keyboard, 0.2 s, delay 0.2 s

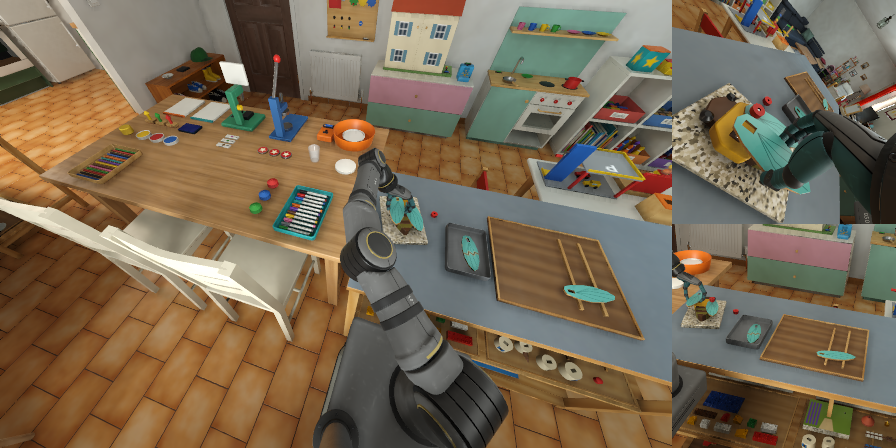R 215 588 508, 3 100 -5, 99 -4 -15, 46, tips 12 9 105, 17 68 105, 4 67 105. Base. Camera 671, 0 80 60, 100 0 0

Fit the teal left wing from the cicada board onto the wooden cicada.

> f5 s1 x15
